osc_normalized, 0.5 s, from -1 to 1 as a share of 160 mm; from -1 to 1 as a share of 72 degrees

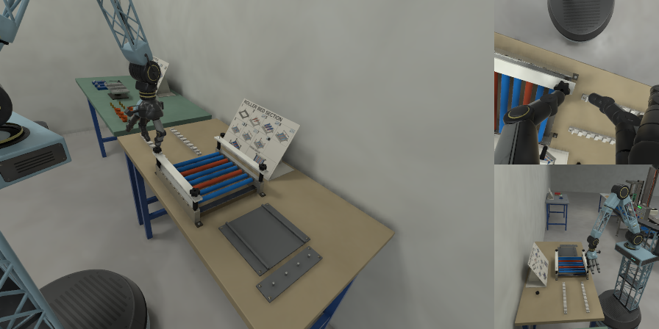R 512 -57 1028, -2 -1 -100, 10 99 -1, 43, tips 0 -34 175, 30 125 157, 0 32 178, -30 122 160. Base. Camera -107 -816 1519, 76 37 -53, 49 -87 10

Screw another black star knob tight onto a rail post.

[-0.011, -0.128, 0.001, 0.008, -0.012, 0.278, 0.44, 0.000, 0.000, 0.000, 0.000, 0.000, 0.000, 0.000, 0.000, 0.000, 0.000, 0.000, 0.000, 0.000, 0.000, 0.000]
